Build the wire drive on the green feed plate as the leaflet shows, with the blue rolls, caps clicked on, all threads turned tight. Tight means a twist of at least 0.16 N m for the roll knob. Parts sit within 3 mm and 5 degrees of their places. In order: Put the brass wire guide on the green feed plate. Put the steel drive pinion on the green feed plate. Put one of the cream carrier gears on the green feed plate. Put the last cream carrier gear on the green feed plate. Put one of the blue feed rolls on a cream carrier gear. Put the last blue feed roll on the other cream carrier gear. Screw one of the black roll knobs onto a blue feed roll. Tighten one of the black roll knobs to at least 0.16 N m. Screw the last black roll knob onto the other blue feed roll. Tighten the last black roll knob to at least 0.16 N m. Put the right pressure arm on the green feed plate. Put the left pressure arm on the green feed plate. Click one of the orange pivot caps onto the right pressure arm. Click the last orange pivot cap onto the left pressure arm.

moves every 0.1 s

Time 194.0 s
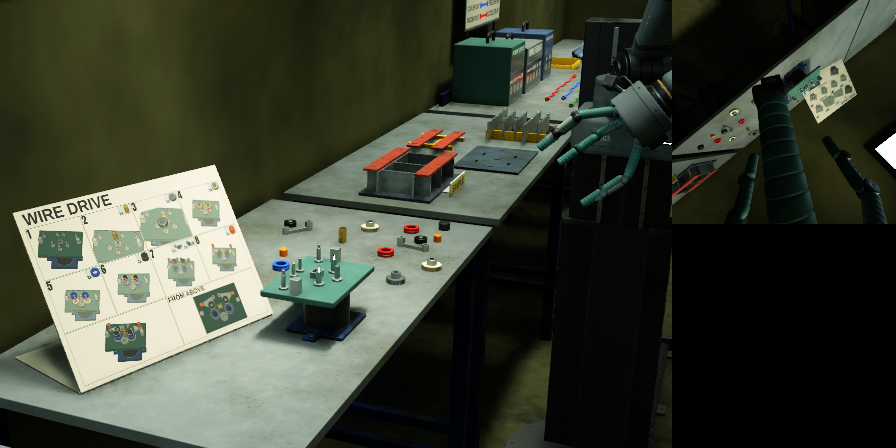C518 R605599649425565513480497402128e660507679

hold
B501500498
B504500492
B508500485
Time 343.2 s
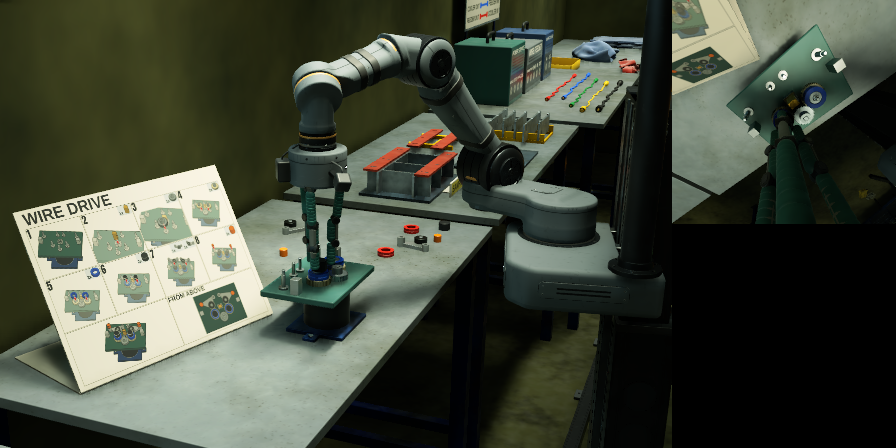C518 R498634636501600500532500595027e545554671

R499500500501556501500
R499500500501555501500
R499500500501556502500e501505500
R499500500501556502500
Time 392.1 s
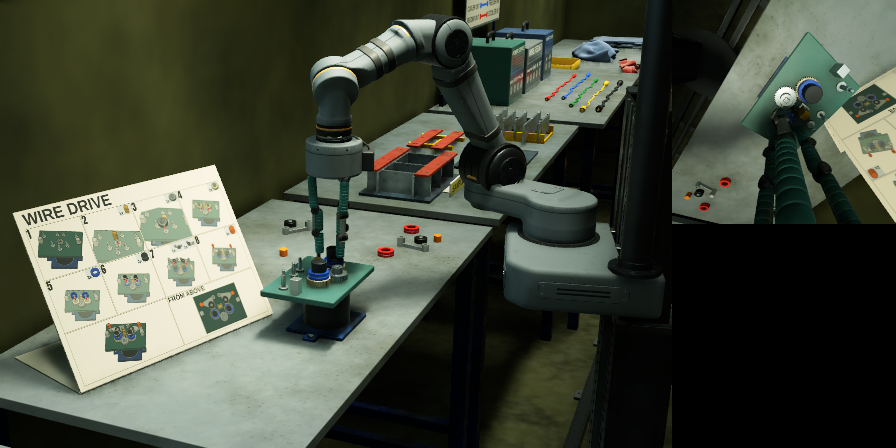C518 R504634652500600500447500415035e553546682

R500500500500524500482e499504501
R500500500500547500500
R500500500500555501500
R500500499500556501500
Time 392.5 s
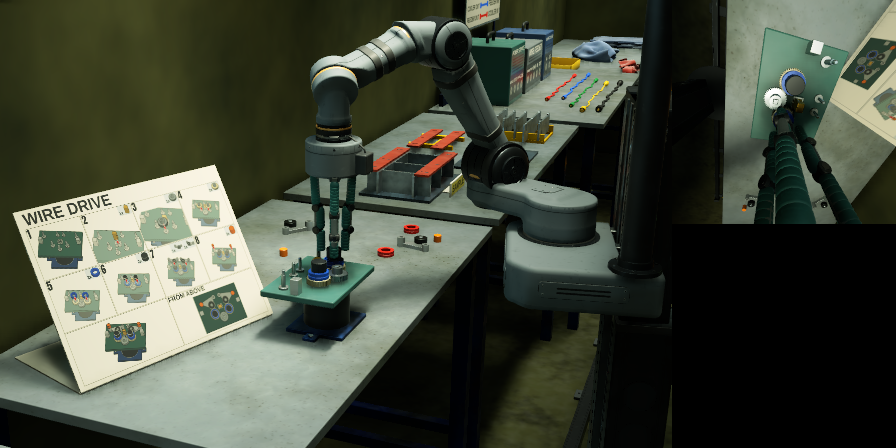C518 R504634652500600500411500455033e553547682

R500500499500556500500
R499500499500556501500
R499500499500556501500
R499500499500555501500
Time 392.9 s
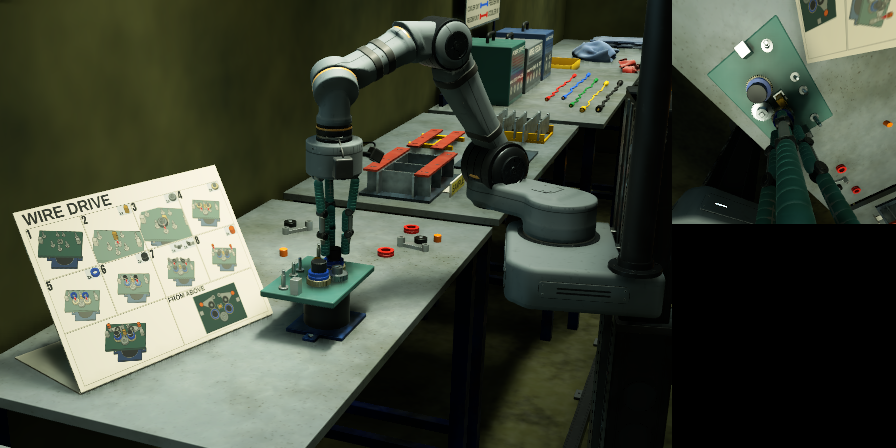C518 R505634652500600501407500536027e553547682

R499500499500555501500e502503502
R499500499500556501500
R499500499500556501500
R499500499500556502500
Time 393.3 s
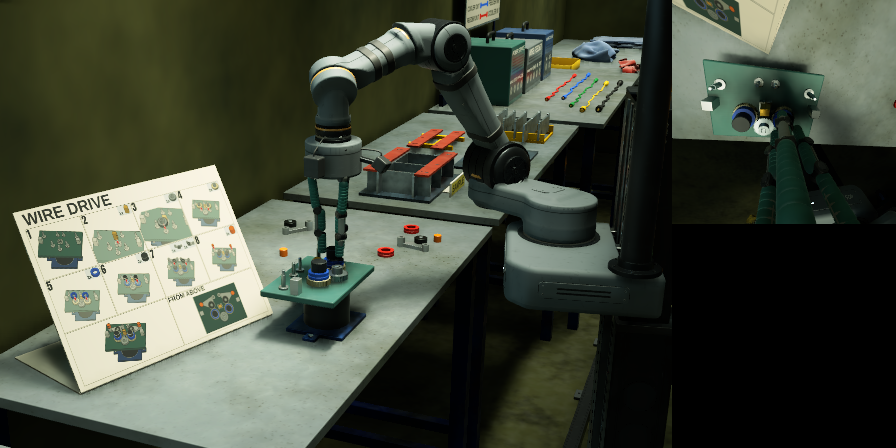C518 R505634652501600500464500593027e553548682

R499500499500556502500
R499500499500556501500
R499500499500556501500
R499500499500555501500e502503502
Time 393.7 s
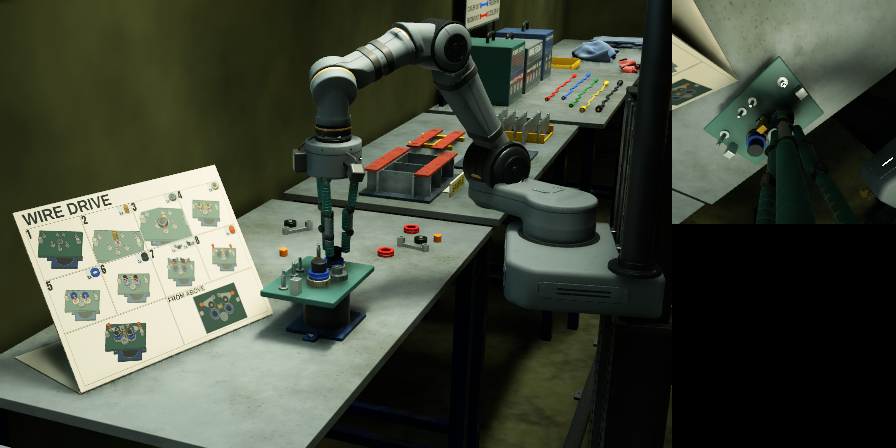C518 R505634652501600500545500589027e553548683

R499500499501555501500
R499500499501556502500
R499500499501556502500
R499500499500556501500
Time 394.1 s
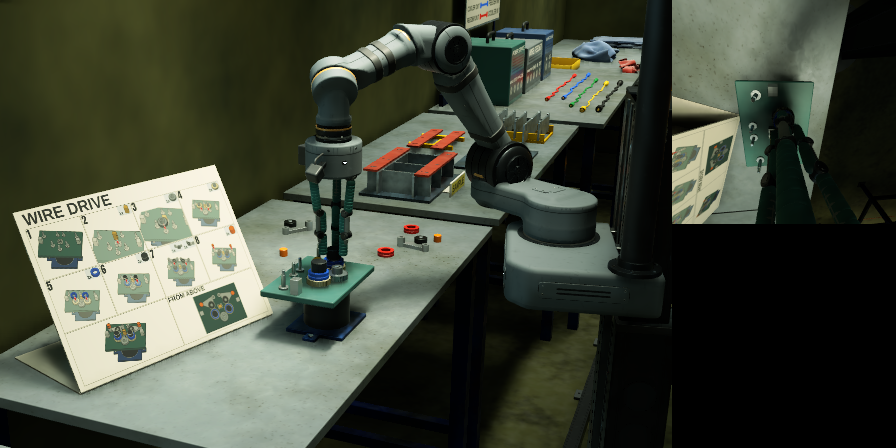C518 R505634652500600500596500527027e553549683

R499500499500556501500e502504502
R499500499501552501510
R499500499501532501508
R499500499500512501500
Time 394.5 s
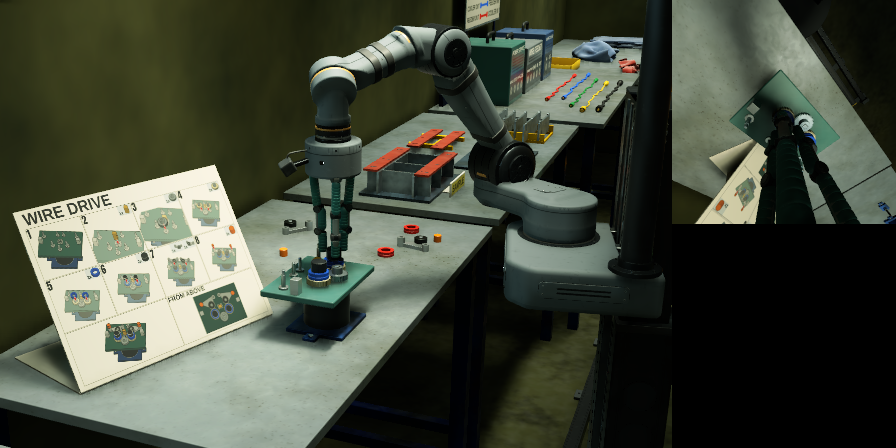C518 R505634652501600500591500459030e553550683

hold
R500500501500496500500
R500500501500476500500
R500500500500456500500
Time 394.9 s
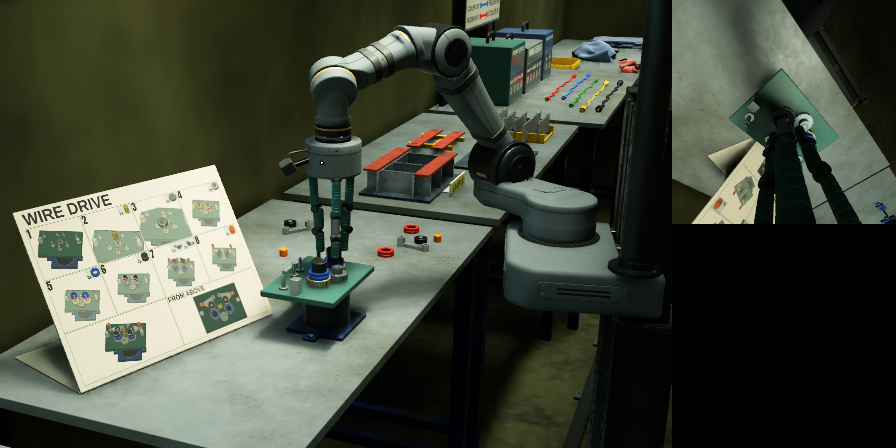C518 R504634652500600500596500471035e553550683

R501500500500446500500
R500500500500444499500
R500500500500444499500
R500500500500444499500
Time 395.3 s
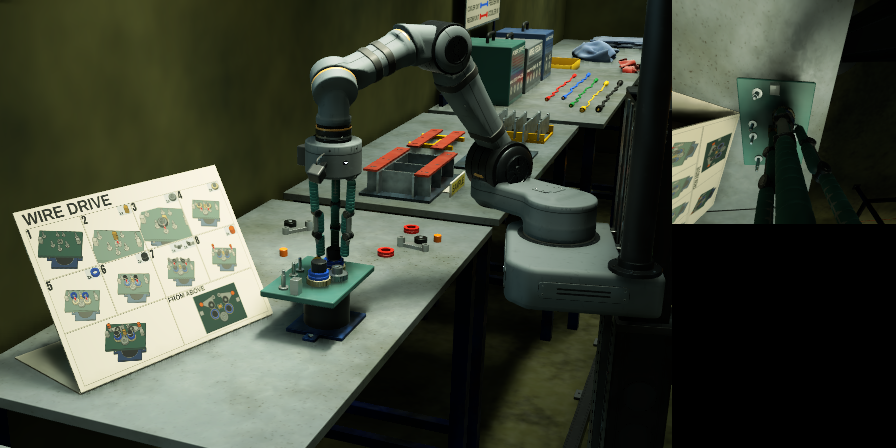C518 R504634652500600500591500541035e553549683

R500500500500444500500
R500500500500444499500
R500500500500445499500
R500500500500445499500e501502501
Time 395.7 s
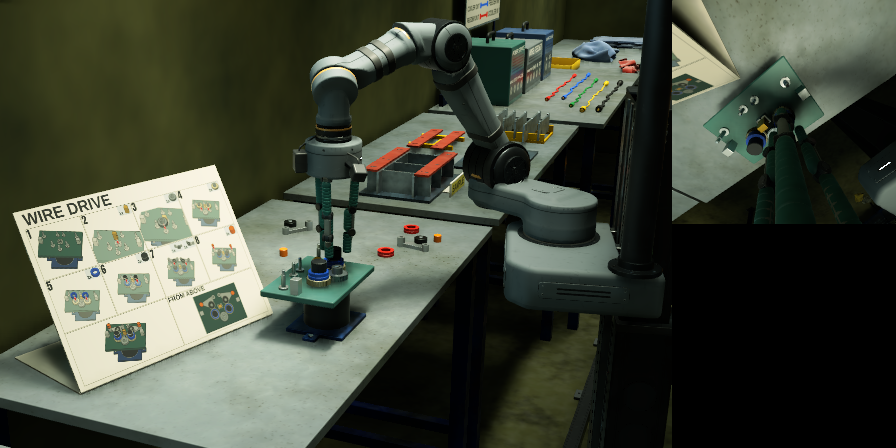C518 R504634652500600500521500598035e553548682

R500500500500444499500
R500500501500444499500
R500500500500444499500
R500500500500444500500
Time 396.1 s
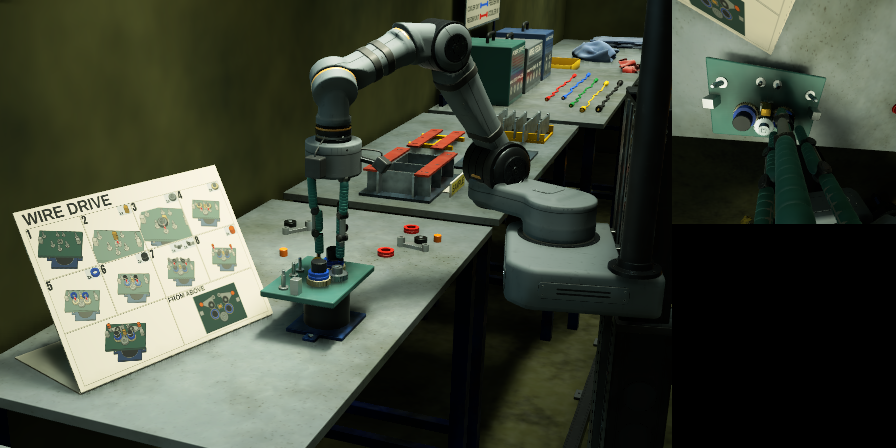C518 R504634652500600500442500581035e553548682

R500500500500444500500
R500500500500444499500
R500500500500444499500
R500500500500444499500
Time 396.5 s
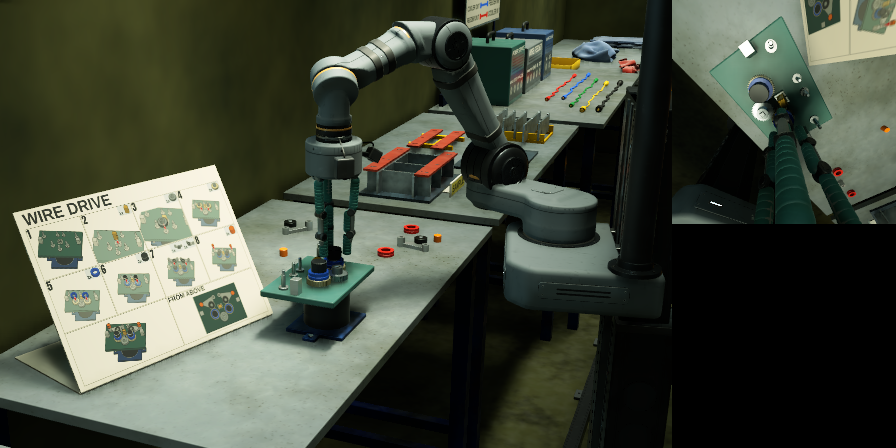C518 R504634652500600500401500511035e553547682

R500499500500445499500
R500500500500445499500
R500500500500444500500
R500500500500444500500
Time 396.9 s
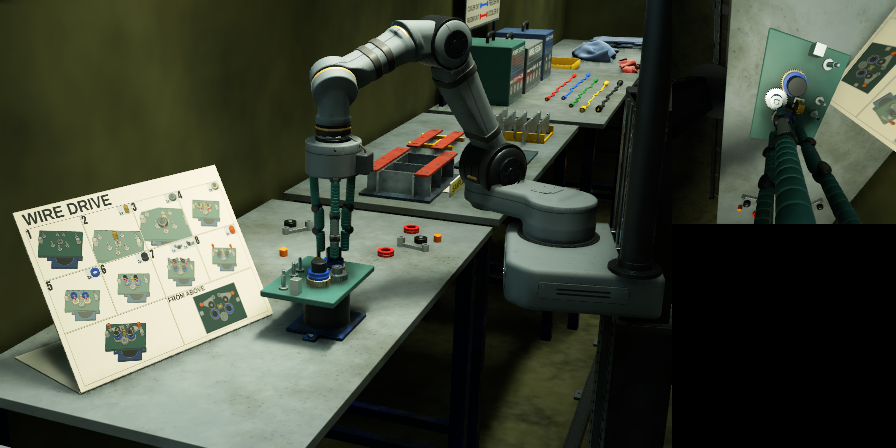C518 R504634652500600500418500443035e553546682

R500500500500444500500
R500500500500448499500e499504501
R500500500501467499500
hold
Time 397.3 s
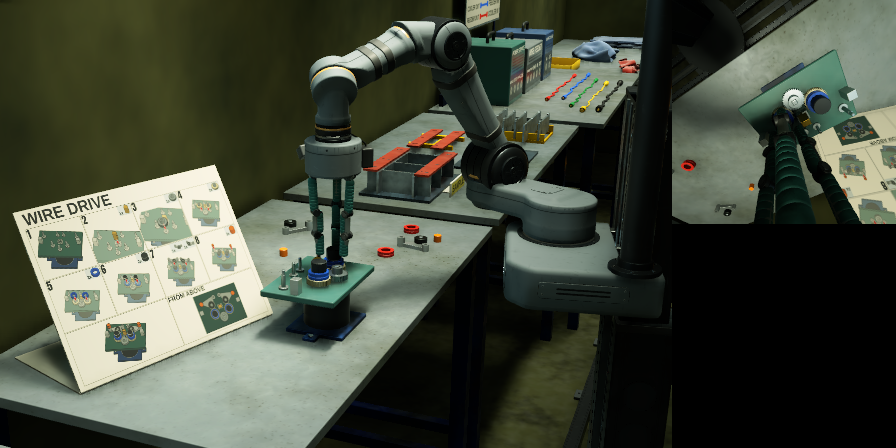C518 R504634652500600500484500401035e553547682

hold
hold
R500500500500523501482
R500500500500546501500
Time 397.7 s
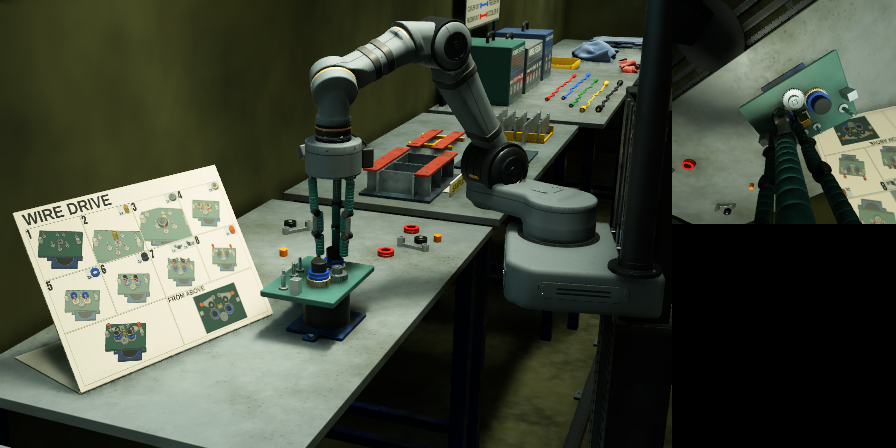C518 R504634652500600501473501404034e553547682

R500500500500556501500
R500500500500556501500
R499500499500556501500
R499500499500556501500
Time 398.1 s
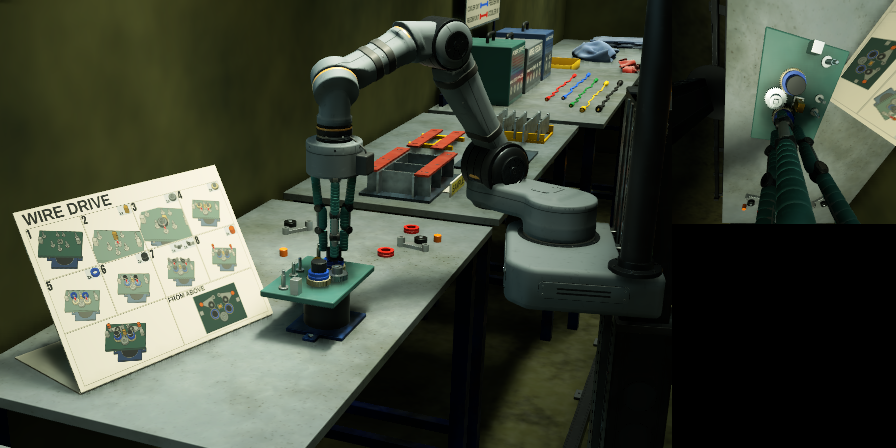C518 R505634652500600501416500446027e553547682

R499500499499556501500
R499500499499556501500
R499500499500556501500
R499500499500556501500
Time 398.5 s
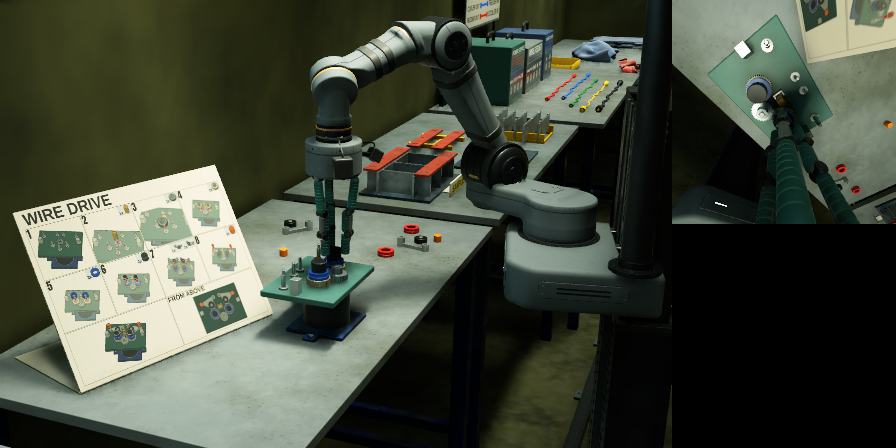C518 R505634652500600501407500536027e553547682

R499500499500556501500e501504502
R499500499500556501500
R499500499500555502500
R499500499500555502500
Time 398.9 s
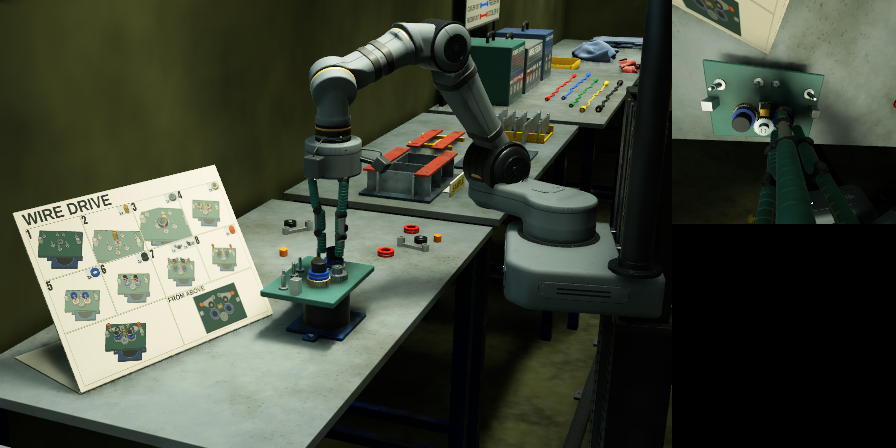C518 R505634652501600500464500593027e553548682

R499500499500556502500
R499500499500556501500
R499500499500556501500
R499500499500556502500
